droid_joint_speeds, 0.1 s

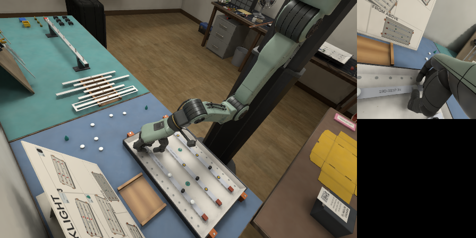R joints 11 4 112 -19 -82 28, 575 -148 825, 2 -2 -100, 74 -67 3, 12, tips 22 33 128, 24 77 130, 8 52 87, -13 49 77. Torso joints 622. Base. Camera 917 105 1469, -63 -32 -70, -63 74 23

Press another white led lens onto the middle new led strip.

[0.24, 0.28, -0.16, 0.19, -0.03, -0.31, 0.89, 0.000, 0.000, 0.000, 0.000, 0.000, 0.000, 0.000, 0.000, 0.000, 0.000, 0.000, 0.000, 0.000, 0.000, 0.000, 0.00]
